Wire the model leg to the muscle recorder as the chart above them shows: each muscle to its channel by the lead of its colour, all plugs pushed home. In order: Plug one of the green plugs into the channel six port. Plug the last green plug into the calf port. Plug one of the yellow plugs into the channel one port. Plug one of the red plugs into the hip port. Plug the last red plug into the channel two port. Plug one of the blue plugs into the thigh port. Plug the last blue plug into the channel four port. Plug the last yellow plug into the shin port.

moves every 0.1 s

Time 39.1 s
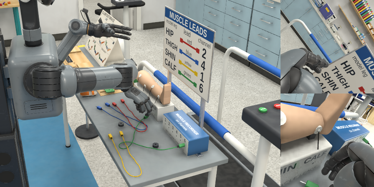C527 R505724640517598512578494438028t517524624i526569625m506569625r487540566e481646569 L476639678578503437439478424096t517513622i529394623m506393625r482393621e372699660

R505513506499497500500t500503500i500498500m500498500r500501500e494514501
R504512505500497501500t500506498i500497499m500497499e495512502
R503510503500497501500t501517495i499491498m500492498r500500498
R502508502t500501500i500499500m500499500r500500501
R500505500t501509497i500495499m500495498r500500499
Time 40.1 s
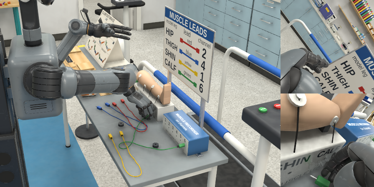C527 R507731643516598511581494442020t517529624i525566625m506565625r487540567e478652570 L476639678578503437439478424096t517513622i529394623m506393625r482393621e372699660

Rt500505500i499493499m500495500
Rt500506500m500494500
Rt500507500i499494500m500494500
Rt500503500m500495500
Rt500508497i500497499m500496498r500500499
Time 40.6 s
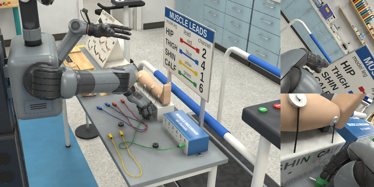C527 R507731643516598511581494442010t517533625i525559625m506560625r487540567e478652570 L476639678578503437439478424096t517513622i529394623m506393625r482393621e372699660

Rt502524490i499490495m500490494r500500497
R499503500500500500500t505538481i499484492m500484491
Rt506539479i498481491m500482490r500500497
Rt504530486i499485494m500486493
R500501500t501510497i500495498m500495498r500500501
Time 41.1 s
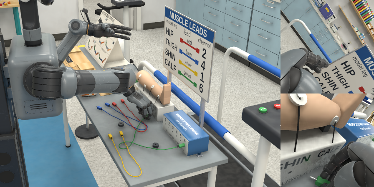C527 R507731643516598511582493442006t517536623i525559624m506559624r487540563e478652570 L476639679578503437439478424096t517513622i529394623m506393625r482393621e372699660

R500500500t500499500i500501500m500501500
R500500501t500498500i500501500
R501500502t500498500i500502500m500502500
R501501501t500498500i500502500m500502500
Rt500498500m500502500
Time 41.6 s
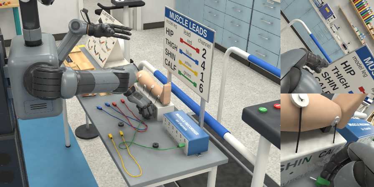C527 R507731643516598511581494442012t517533623i525561625m506562624r487540565e478652571 L476639679578503437439478424096t517513622i529394623m506393625r482393621e372699660

R500502500t500499500i500497500r500500502
Ri500495500
Rt500498501
Rt500499500i500500499
Rt502514496i499493497m500494498r500500499
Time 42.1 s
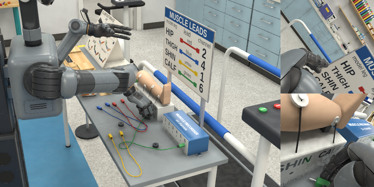C527 R507731643516598511581494442012t517532623i525559625m506563624r487540567e478652571 L476639678578503437439478424096t517513622i529394623m506393625r482393621e372699660

Rt504529488i499486494m500487494r500500497
Rt506538480i498480491m500483491
Rt505535481m500484492r500500497
R500498500i498479491m500483492r500500497
R499494499r500500497
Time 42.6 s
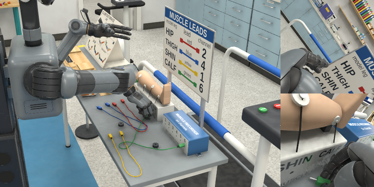C527 R507731643516598511582494442006t516537622i525559624m506561623r487541563e478652571 L476639679578503437439478424096t517513622i529394623m506393625r482393621e372699660

R497491498502501500500t505529486i498481492m500485493r500500497
R496491497506504499500t504523490i499484494m500488495r500500497
R494492495510507499500
R491492493512508499500r500501497
R489492492513509499500
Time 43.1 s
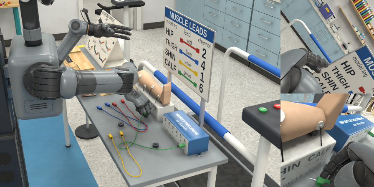C527 R504726642518596523576501435007t516537622i525559625m506561624r487541558e483650565 L476639679578503437439478424096t517513622i529394623m506393625r482393621e372699660

R488493491513510500500
R487493490512510501500t505524490r500501499
R488494490510510502500
R490496490509510503500r500501500
R492498490509509504500
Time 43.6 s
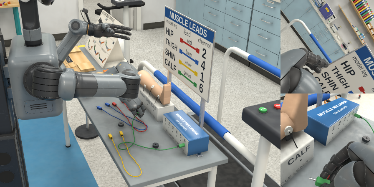C527 R498723637522590538564516425007t517536622i525559625m506560624r486542556e488651556 L476639679578503437439478424096t517513622i529394623m506393625r482393621e372699660

R497501491508509505500
R504504496507509507500
R507504501506507507500
R507503501505506506500
R505502501503504505500
